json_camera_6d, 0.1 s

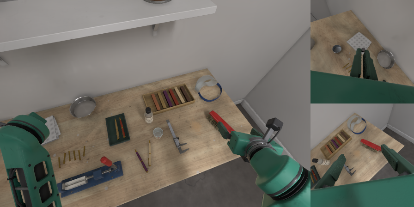R 288 90 494, 17 -24 96, 97 19 -12, 104. L -473 87 506, -68 4 74, 48 -74 48, 8. Base. Camera 1625, 0 -54 -84
{"right": {"position": [0.288, 0.090, 0.494], "rotation": [0.154, -0.950, -0.270, 0.974, 0.192, -0.122], "gripper": 0.104}, "left": {"position": [-0.473, 0.087, 0.506], "rotation": [-0.563, -0.675, -0.478, 0.475, -0.737, 0.481], "gripper": 0.008}, "base": [0.000, 0.000, 0.000]}

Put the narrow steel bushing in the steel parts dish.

{"right": {"position": [0.288, 0.091, 0.494], "rotation": [0.154, -0.951, -0.269, 0.973, 0.193, -0.124], "gripper": 0.104}, "left": {"position": [-0.473, 0.087, 0.506], "rotation": [-0.562, -0.675, -0.477, 0.477, -0.737, 0.480], "gripper": 0.000}, "base": [0.005, 0.000, -0.026]}
